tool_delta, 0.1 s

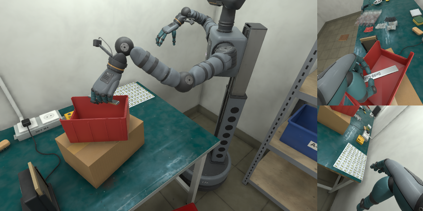R 59 406 1214, -16 99 4, -86 -12 -49, 96, tips 15 -12 123, 21 105 124, 4 106 125, -13 107 122, -28 104 102. L -208 411 575, -17 95 25, 48 -14 86, 6, tips 17 -32 107, 19 -60 109, 6 -45 63, -10 -43 56, -22 -41 51. Camera 714, 1 60 80, 100 -1 0

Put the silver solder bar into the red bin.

R500499500500500500500t500500500i500501500 L509492541501494496494t501491495i502512493m500500500r500500500l500500500
